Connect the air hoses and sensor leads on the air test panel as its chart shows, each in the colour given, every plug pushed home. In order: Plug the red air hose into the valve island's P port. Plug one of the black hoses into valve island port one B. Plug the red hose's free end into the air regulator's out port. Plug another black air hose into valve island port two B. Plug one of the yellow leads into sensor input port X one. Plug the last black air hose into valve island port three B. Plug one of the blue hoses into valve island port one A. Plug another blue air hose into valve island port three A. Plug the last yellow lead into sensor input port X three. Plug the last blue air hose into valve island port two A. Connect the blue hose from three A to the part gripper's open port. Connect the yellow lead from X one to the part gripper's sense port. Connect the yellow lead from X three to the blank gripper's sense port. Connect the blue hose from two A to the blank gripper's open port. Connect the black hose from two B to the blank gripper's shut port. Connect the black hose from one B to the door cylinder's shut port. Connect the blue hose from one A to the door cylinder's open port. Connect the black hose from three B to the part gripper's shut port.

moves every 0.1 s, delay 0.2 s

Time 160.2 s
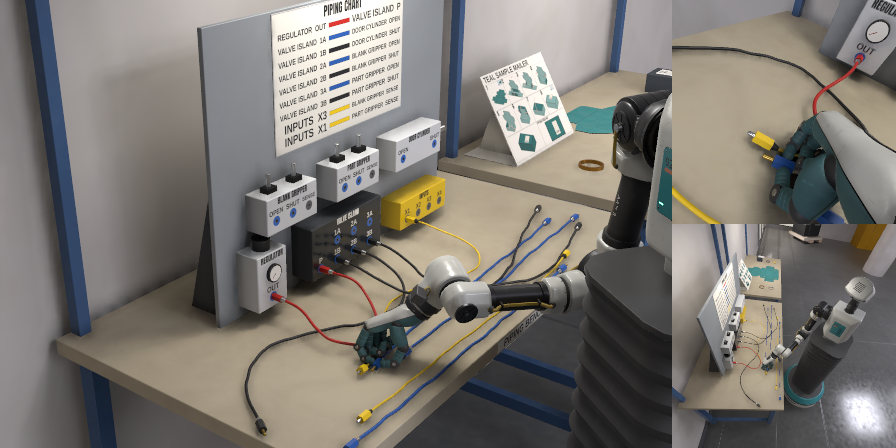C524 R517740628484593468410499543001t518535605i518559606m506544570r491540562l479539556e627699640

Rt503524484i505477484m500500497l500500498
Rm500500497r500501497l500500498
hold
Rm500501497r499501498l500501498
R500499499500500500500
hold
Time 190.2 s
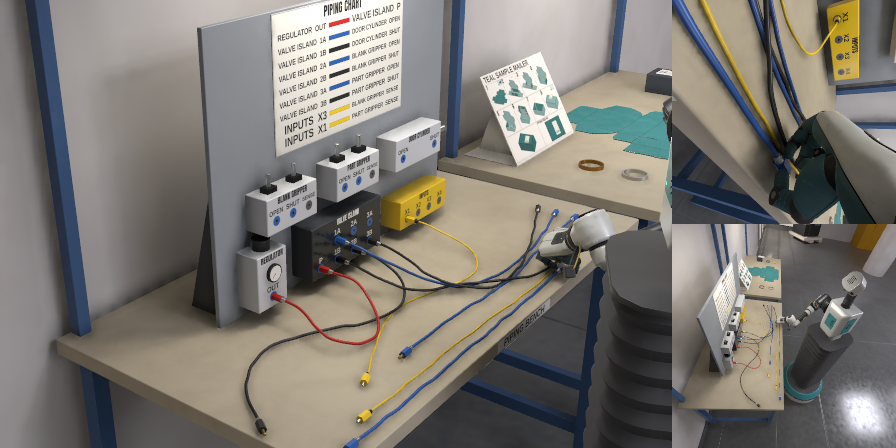C524 R628738730536581547420500561004t517534606i518562608m506544574r490540566l479539559e705671684

Rt501501498i501495497m500500498r500501499l500500499
Rt501505497i502493496m500500497r500500497l500500497
Rt501507497i502492497m500500497
Ri501492497m500500497r500500497l501500497
Rm500500497r500500497
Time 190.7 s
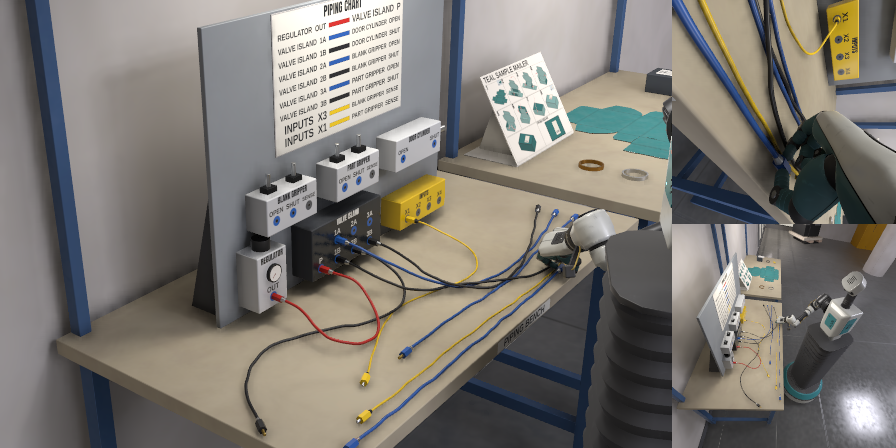C524 R628738730536581547420500561003t518533606i518559608m506544573r490540565l479539558e705671684

Ri501492496m500500497l501501498
Rm500500497r500500497l500500498
hold
Rm500500497r500501497l500500498
R500500500
R502499502m500500497l500501498
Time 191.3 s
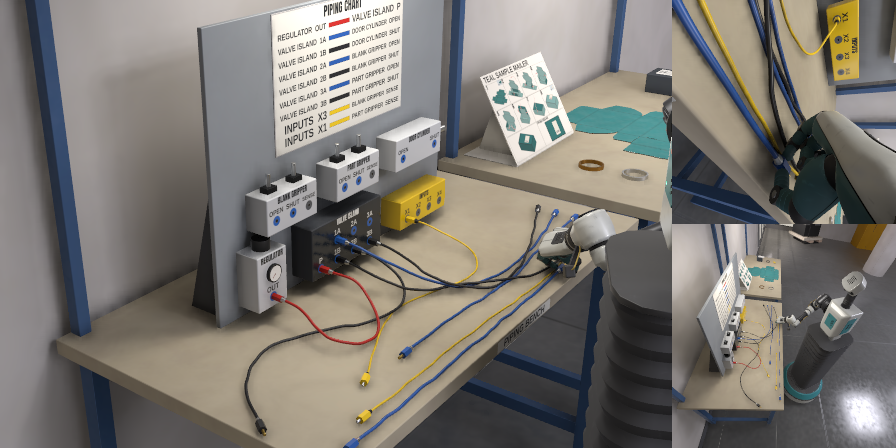C524 R628738730536581547420500561003t517533606i518559608m506544567r490540559l479540553e705671684

R505498506
R508498510m500501498r500501499l500501499
R510498514
R511498515
R509499513r499501499l500501500
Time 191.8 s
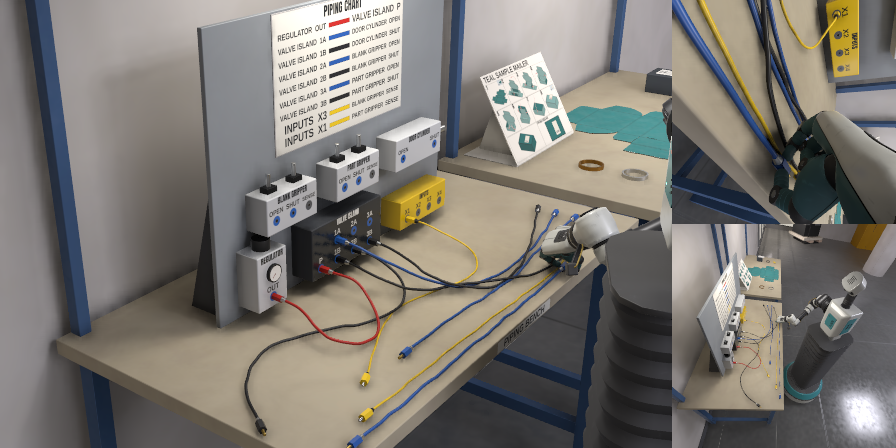C524 R630738732536581547421500561004t518533607i518559608m506544563r490541557l478541551e706667687

R507499509
R503499505i501494497m500500501r500501500
Rt500502498i500499498m500499505r500499504l501498502
Rt500497499i500505499m500499509r500498508l501498506
Rt500495501i499507500m500501507l501498507
